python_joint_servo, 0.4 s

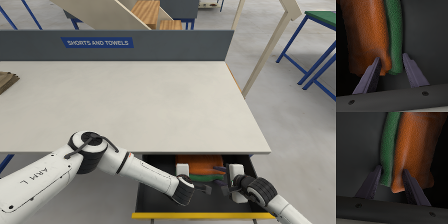R joints -20 37 -21 109 -159 48 -62, 349 -239 653, 44 19 -88, 90 0 44, 50. L joints 55 -3 -122 84 -156 66 28, 352 -76 649, 44 -12 -89, -90 0 -44, 51. Torso joints 390. Base. Head 0 49. Camera 147 0 1356, 65 0 -76, 0 -100 0
right.servo_j([-0.344, 0.639, -0.373, 1.907, -2.781, 0.836, -1.074])
right.gripper.move(0.050)
left.servo_j([0.963, -0.050, -2.130, 1.469, -2.728, 1.152, 0.495])
left.gripper.move(0.051)
torso.move(0.390)
base.move(0.000, 0.000, 0.000)
head.move(0.000, 0.860)

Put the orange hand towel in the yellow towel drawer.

right.servo_j([-0.369, 0.629, -0.365, 1.894, -2.820, 0.767, -1.076])
right.gripper.move(0.042)
left.servo_j([0.950, -0.053, -2.149, 1.463, -2.789, 1.165, 0.528])
left.gripper.move(0.043)
